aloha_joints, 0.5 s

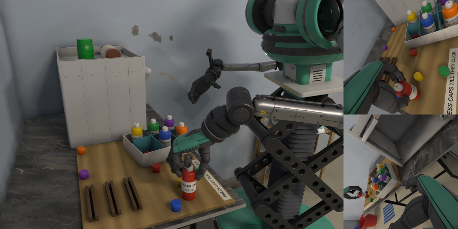R joints -34 17 19 127 90 -61 23, 305 -161 834, -4 98 -20, 93 -3 -37, 96, tips 15 -12 123, 21 106 124, 4 106 125, -13 107 122, -28 104 102. L joints -7 50 8 111 64 -60 -22, 439 343 781, 0 0 -100, -87 50 0, 28, tips 15 -26 124, 24 -69 125, 6 -69 125, -10 -40 60, -21 -40 54. Torso joints 235. Base. Camera 528 879 1146, -8 -93 -37, -100 8 1
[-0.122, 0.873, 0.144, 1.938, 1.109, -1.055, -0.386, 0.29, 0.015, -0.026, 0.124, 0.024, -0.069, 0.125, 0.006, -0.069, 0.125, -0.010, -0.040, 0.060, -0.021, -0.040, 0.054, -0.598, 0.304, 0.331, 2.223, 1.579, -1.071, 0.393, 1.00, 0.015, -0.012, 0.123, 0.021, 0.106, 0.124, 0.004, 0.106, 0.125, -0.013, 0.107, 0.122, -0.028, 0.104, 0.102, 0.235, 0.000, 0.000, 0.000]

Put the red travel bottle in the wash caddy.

[-0.052, 0.923, 0.182, 2.038, 1.127, -1.179, -0.259, 0.13, 0.017, -0.046, 0.118, 0.022, -0.058, 0.122, 0.005, -0.060, 0.122, -0.010, -0.041, 0.057, -0.021, -0.041, 0.052, -0.598, 0.304, 0.331, 2.223, 1.580, -1.071, 0.394, 1.00, 0.015, -0.012, 0.123, 0.021, 0.106, 0.124, 0.004, 0.106, 0.125, -0.013, 0.107, 0.122, -0.028, 0.104, 0.102, 0.235, 0.000, 0.000, 0.000]
